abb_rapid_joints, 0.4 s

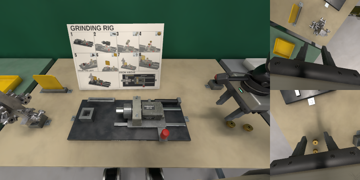R joints 107 94 -109 136 -93 88 -42, 280 -342 102, 1 0 -100, 99 -10 1, 52. L joints -1 130 4 100 -49 85 -70, 359 410 299, 0 -1 -100, -98 -18 0, 40. Torso joints 371. Base. Head -5 50. Camera 117 -7 440, 64 -6 -77, -9 -100 0
T_ROB_R: MoveAbsJ [106.5,93.7,-109.4,135.6,-92.9,88.3,-41.9], vmax, fine, tool0;
T_ROB_R: g_MoveTo 52.1;
T_ROB_L: MoveAbsJ [-1.0,130.4,3.9,100.2,-49.4,85.3,-69.6], vmax, fine, tool0;
T_ROB_L: g_MoveTo 40.2;
Set_torso [370.9];
Set_base [0.0,0.0,0.0];
Set_head [-5.3,50.0];

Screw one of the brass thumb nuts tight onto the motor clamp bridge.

T_ROB_R: MoveAbsJ [106.8,110.9,-113.5,126.5,-99.6,87.0,-90.2], vmax, fine, tool0;
T_ROB_L: MoveAbsJ [-1.1,130.5,3.9,100.2,-49.4,85.3,-69.6], vmax, fine, tool0;
Set_head [-5.2,49.9];
